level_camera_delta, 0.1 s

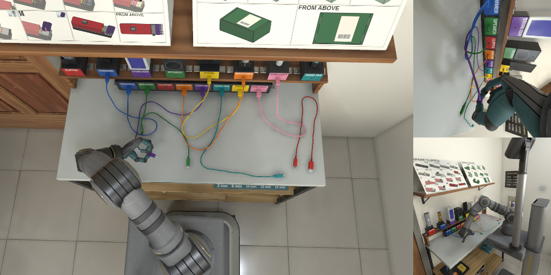R -191 1073 266, 71 65 -27, 42 -9 90, 1, tips 14 28 90, 18 48 91, 6 36 59. Base. Camera 1145, 0 96 29, 100 0 0

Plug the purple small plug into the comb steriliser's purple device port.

R498483511503477494499t502514493i500487493m500500498 B500500500
